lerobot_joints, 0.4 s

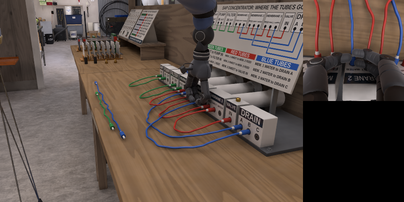R joints 90 58 -114 85 -64 5 41, 774 -539 41, 1 7 -100, 24 97 7, 3, tips 0 -16 160, 15 6 160, -15 13 161. Torso joints 831. Base. Camera 64 -1278 391, 53 79 -32, 83 -56 0
{"j1.pos": 90.3, "j2.pos": 57.8, "j3.pos": -114.3, "j4.pos": 84.7, "j5.pos": -63.6, "j6.pos": 5.4, "j7.pos": 41.5, "grip.pos": 2, "thumb_x.pos": 0.0, "thumb_y.pos": -15.9, "thumb_z.pos": 159.7, "index_x.pos": 15.2, "index_y.pos": 5.6, "index_z.pos": 159.8, "middle_x.pos": -15.2, "middle_y.pos": 12.8, "middle_z.pos": 160.9, "t1.pos": 831.4, "forward.pos": 0.0, "left.pos": 0.0, "turn_left.pos": 0.0}

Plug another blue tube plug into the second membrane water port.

{"j1.pos": 90.2, "j2.pos": 57.4, "j3.pos": -114.2, "j4.pos": 84.1, "j5.pos": -63.6, "j6.pos": 5.4, "j7.pos": 41.6, "grip.pos": 0, "thumb_x.pos": 0.0, "thumb_y.pos": 1.4, "thumb_z.pos": 147.8, "index_x.pos": 15.2, "index_y.pos": -7.9, "index_z.pos": 151.6, "middle_x.pos": -15.2, "middle_y.pos": -2.7, "middle_z.pos": 152.1, "t1.pos": 831.2, "forward.pos": -0.1, "left.pos": 0.0, "turn_left.pos": 0.0}
